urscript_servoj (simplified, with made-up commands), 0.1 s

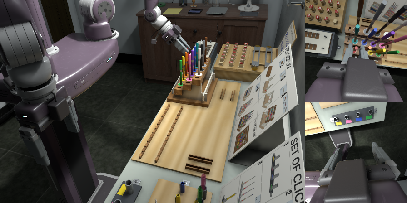R joints 39 -1 20 132 0 29 -39, 251 -341 1095, 0 0 -100, 0 -100 0, 94. L joints 64 32 28 120 -62 -43 -3, 334 441 989, 69 2 -73, -2 -100 -4, 23. Torso joints 816. Base. Camera 612 -634 1459, -33 76 -56, 93 35 -8
right: servoj([0.6771, -0.0231, 0.3555, 2.2960, -0.0004, 0.5136, -0.6771])
right: rq_move(0)
left: servoj([1.1145, 0.5584, 0.4908, 2.0898, -1.0855, -0.7550, -0.0607])
left: rq_move(194)
set_torso([0.816])
set_base([0.000, 0.000, 0.0000])

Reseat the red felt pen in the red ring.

left: servoj([1.1041, 0.5676, 0.4957, 2.0791, -1.0701, -0.7568, -0.0662])
set_base([0.000, 0.000, -0.0003])
